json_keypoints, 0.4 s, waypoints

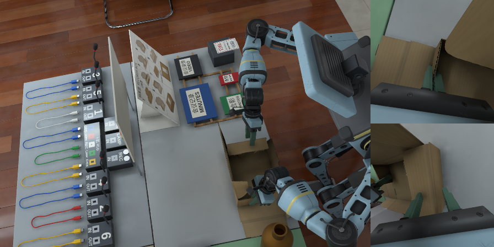R 479 -61 859, 16 40 -90, 7 -91 -40, 49. L 539 193 800, 42 1 -91, 1 -100 0, 2. Base. Camera 773 825 2407, -2 -56 -83, -98 18 -10
{"right": {"points": [459.7, -109.7, 967.0, 476.8, -29.6, 872.8, 481.5, -92.9, 845.2]}, "left": {"points": [488.4, 192.8, 909.0, 539.1, 182.3, 800.1, 539.0, 204.6, 800.2]}, "base": [0.0, 0.0, 0.000]}

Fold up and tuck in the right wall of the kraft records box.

{"right": {"points": [460.1, -97.4, 961.7, 478.2, -22.3, 863.3, 482.1, -88.2, 838.9]}, "left": {"points": [488.4, 191.8, 895.4, 536.6, 181.5, 785.5, 536.8, 201.5, 785.5]}}
